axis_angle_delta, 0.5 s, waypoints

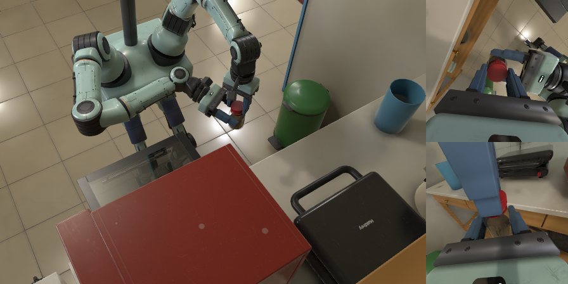R 430 111 77, 84 48 -24, 49 -87 0, 50. L 426 109 128, 0 0 -100, -90 -44 0, 43. Camera 1064 -420 1072, -48 33 -81, 53 85 3

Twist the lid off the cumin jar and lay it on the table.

right position: 0.0 0.0 0.0; rotation: -0.20 -0.97 0.11 0.2; gripper: 4.0
left position: 0.0 0.0 0.3; rotation: 0.00 0.00 1.00 22.6; gripper: 3.3
